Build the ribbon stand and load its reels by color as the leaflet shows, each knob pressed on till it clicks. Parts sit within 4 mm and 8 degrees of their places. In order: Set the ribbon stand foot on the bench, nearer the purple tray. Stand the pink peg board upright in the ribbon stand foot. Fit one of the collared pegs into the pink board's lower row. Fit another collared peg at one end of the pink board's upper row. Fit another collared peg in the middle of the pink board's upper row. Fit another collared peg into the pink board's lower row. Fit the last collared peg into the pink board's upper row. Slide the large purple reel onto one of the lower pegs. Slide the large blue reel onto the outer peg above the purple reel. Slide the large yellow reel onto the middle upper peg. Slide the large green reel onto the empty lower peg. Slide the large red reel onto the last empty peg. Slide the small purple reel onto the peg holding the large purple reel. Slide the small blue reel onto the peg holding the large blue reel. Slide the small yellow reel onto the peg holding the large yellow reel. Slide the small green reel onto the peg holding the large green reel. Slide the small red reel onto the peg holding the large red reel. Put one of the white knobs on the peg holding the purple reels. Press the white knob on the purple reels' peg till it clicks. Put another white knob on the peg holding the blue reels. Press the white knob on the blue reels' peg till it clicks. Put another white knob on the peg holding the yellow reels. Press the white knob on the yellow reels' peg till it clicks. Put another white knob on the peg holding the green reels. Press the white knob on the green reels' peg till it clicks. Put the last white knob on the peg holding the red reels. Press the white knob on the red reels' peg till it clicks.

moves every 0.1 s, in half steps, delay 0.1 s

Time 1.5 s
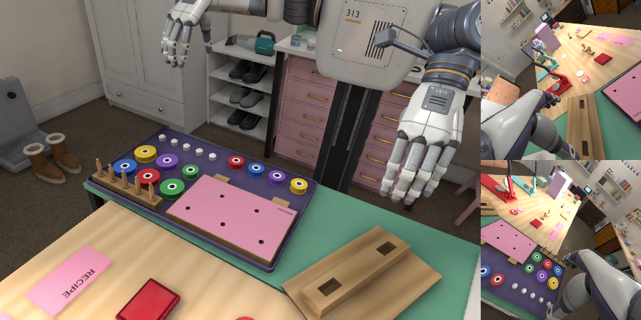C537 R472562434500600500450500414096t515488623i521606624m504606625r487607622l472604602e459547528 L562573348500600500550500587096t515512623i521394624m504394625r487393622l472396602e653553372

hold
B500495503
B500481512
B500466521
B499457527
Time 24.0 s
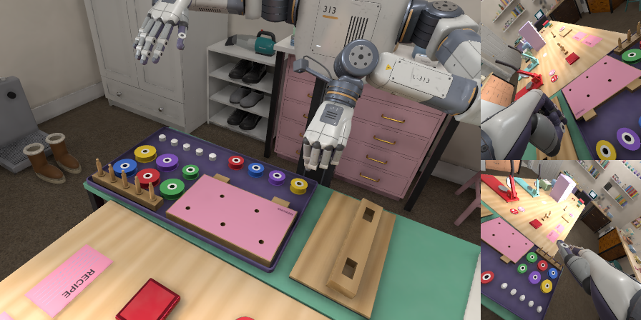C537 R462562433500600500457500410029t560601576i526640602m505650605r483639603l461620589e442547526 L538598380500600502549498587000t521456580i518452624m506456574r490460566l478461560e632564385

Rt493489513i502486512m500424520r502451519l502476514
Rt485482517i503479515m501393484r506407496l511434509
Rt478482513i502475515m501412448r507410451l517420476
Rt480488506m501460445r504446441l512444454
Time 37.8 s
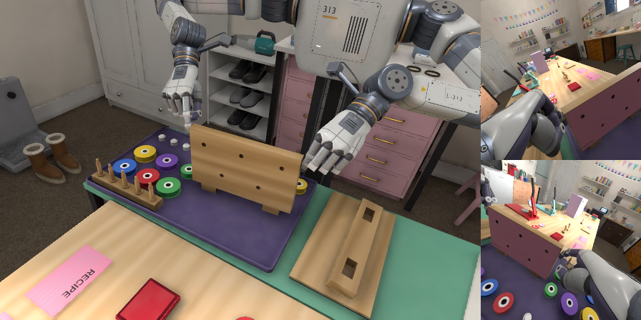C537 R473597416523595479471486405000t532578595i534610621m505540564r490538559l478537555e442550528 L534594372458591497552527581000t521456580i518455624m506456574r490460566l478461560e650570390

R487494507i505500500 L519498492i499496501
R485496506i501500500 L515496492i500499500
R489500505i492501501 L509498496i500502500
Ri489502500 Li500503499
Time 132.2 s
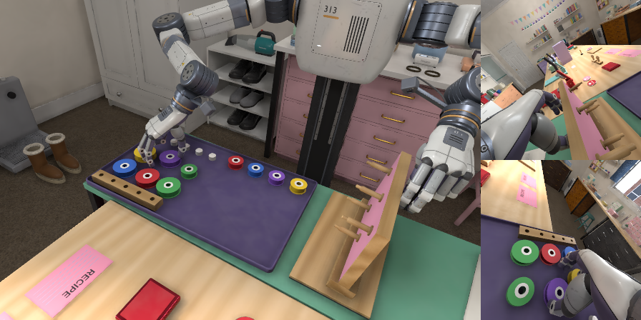C537 R454624415500600499410500455063t514508624i524587626m506586625r490540566l479539559e446570505 L575591351474595481545529585046t515484624i524423625m507423625r490460566l479461559e677534400

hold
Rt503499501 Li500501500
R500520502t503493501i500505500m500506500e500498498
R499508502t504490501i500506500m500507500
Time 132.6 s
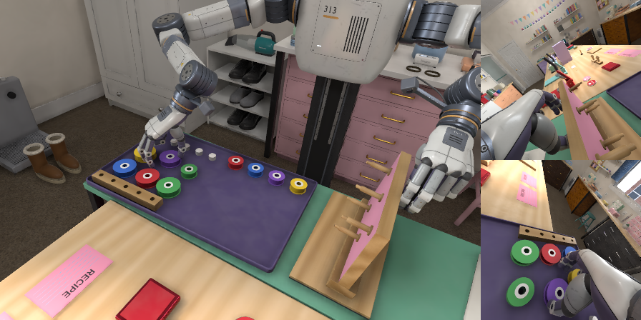C537 R454624415501600500411501455064t513508624i524587626m506586625r490540567l478539560e446571505 L575591351474595481545529584046t515484624i524423625m507423625r490460566l479461559e677534400

R499490502t504489501
R499470502t502494500m500503500
R500454500t500499500i500501500 Li500500501
R500456502t498503500
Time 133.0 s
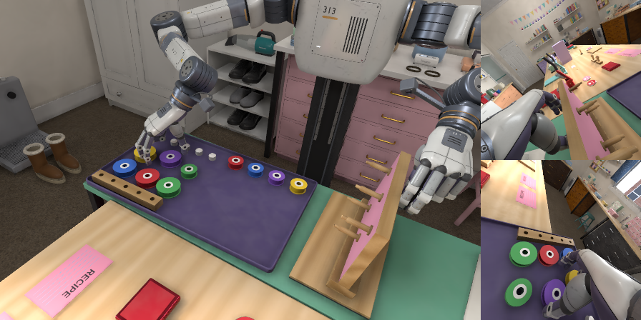C537 R453620415500600500411501455081t517496625i524593626m506593625r490540567l478539560e445569505 L575591350474595482545529585046t515484624i524424625m507423625r490460566l479461559e677534400

R500470500t498504500
R500486500 Li500499500
hold
hold
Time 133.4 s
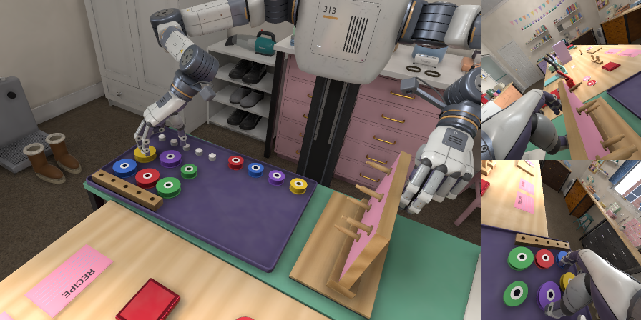C537 R454615415500600500411500455078t515500625i524593626m506593625r490540567l478539560e445567504 L575591350474595482545529585046t515484624i524423626m507423625r490460566l479461559e677534400

Li500500499
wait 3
R501496504500492500500 Li500499500
R502494508500484500500
R503492512500474500500
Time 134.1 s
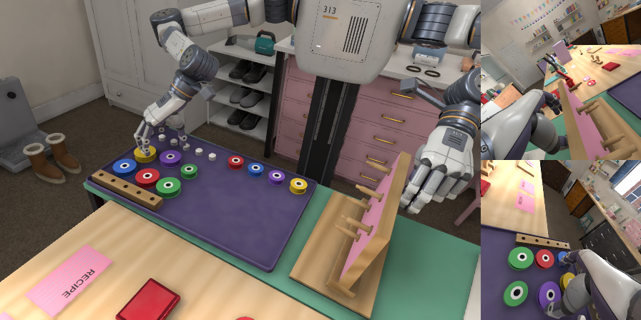C537 R454615415500600500411500454078t515500625i524593626m506593625r490540567l478539560e444566505 L575591350474595482545529585046t515484624i523423625m507423625r490460566l479461559e677534400

R505494513500468500500
R505498513500468500500
R505504513500470500500
R504508509500476500500 Li501499500
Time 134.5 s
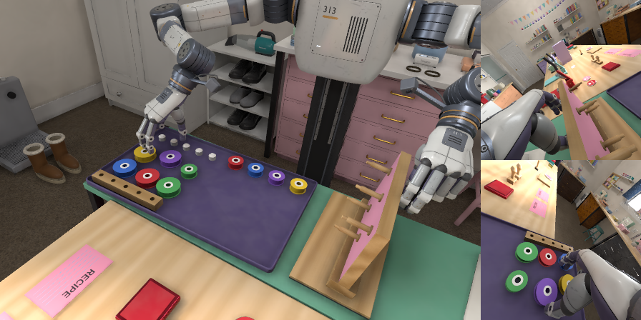C537 R455613418500600500423500437078t515500625i524593626m506593625r490540567l478539560e443564512 L575591350474595482545529585046t515484624i523423625m507423625r490460566l479461559e677534400

R503508505500484498500
R501506504500492498500
hold
hold
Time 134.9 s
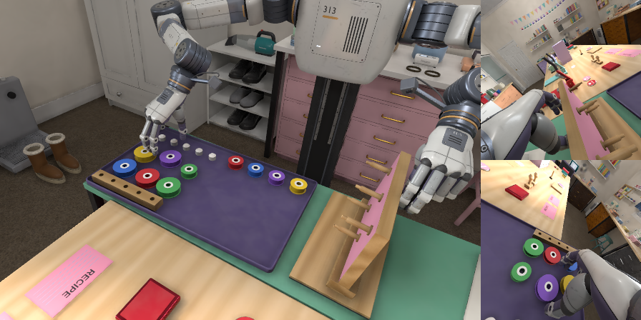C537 R455615419500600500431500427078t515500625i524593626m506593625r490540567l478539560e443563516 L575591350474595482545529585046t515484624i524422625m507423625r490460566l479461559e677534400

hold
Li500500501
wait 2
R500516498t500503500i500496500m500495500 Li500501500
R500530498
R500536500t500503500i500496500m500495500
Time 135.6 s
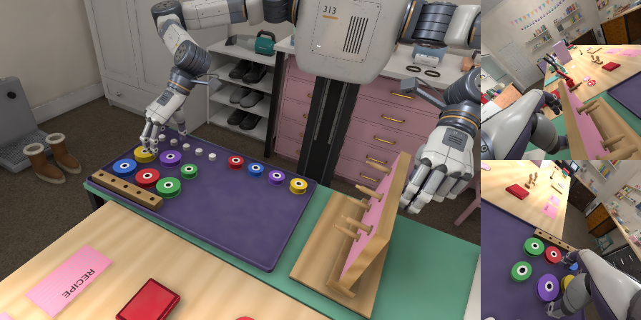C537 R455617419500600500431500427074t515502625i524591626m506591625r490540567l478539560e443563516 L575591350474595482545529585046t515484624i524422626m507423625r490460566l479461559e677534400

R500532500t500503500i500496500m500497500 Li500501499
R500530500t500503500
R502528500t500503500e501502496
R500524500t499500500i500500499m500499500r500500499
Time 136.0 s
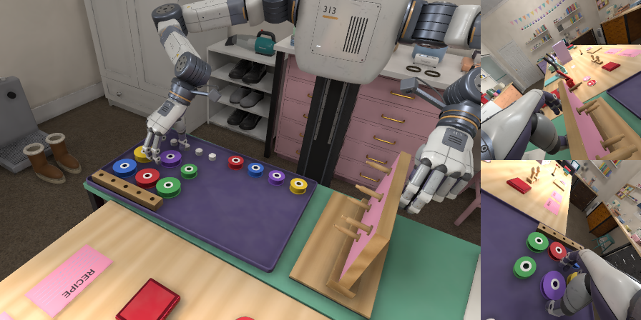C537 R455623419500600500432500427067t515505625i524587626m506587625r490540567l478539560e444566516 L575591350474595482545529585046t515484624i524423625m507423625r490460566l479461559e677534400

R500518500t500503500i500498500m500497500r500500498l500500498
R500512500t500501500i500499500m500499500r500500499l500500499
Rt500505500i500498501m500498500r500500498l501500498
Rt500501500i500501500m500501500r500500501l501500501
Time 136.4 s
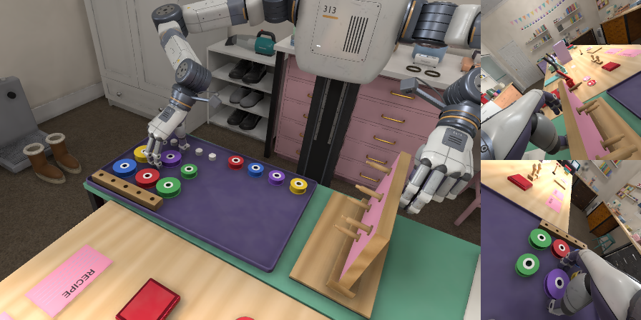C537 R455627419500600500432500427063t515507625i524585625m506585625r490540565l478539559e444566516 L575591350474595482545529585046t515484624i524423625m507423625r490460566l479461559e677534400

hold
Rt500503500i500497500m500495500l500500501
Ri500496500m500495500
Ri500495500m500495500 Li500499500
Rt500503500i500495500m500495500
